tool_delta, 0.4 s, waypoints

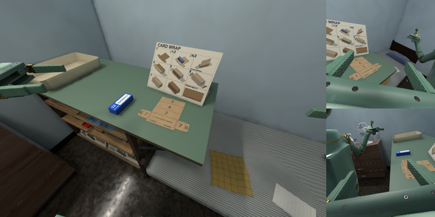R 329 180 109, -96 7 26, 26 -2 96, 110. L -305 146 271, 96 7 26, 26 -3 -96, 110. Base. Camera 456, 0 70 71, 100 0 0

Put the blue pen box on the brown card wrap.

R507511512492489506465 L504490499512492495483 B500500500
